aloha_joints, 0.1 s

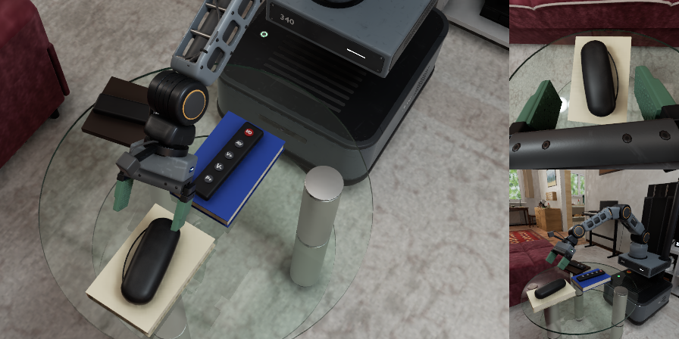R joints -1 47 65 21 23 154, 774 44 167, 72 16 -68, 21 -98 -1, 88. Torso joints 124. Camera 1111 434 1187, -42 -25 -87, -54 84 2
[-0.025, 0.819, 1.128, 0.362, 0.404, 2.683, 0.93, 0.124]

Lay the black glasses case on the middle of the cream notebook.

[-0.018, 0.720, 1.238, 0.380, 0.401, 2.660, 0.93, 0.124]
